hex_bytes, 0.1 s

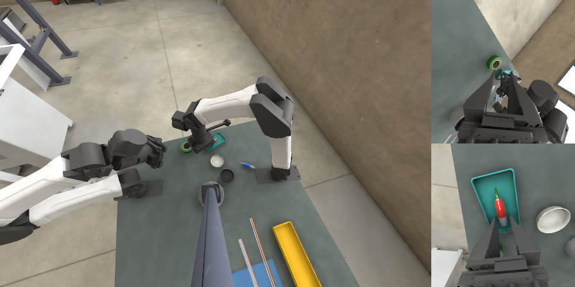R -27 610 336, 2 100 -1, 59 -2 -80, 26. L -230 502 278, 41 71 57, 35 -70 62, 30. Camera 627, 0 88 48, 100 0 0

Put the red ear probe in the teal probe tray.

8018017F47F88057FEA8E800800800800800800988
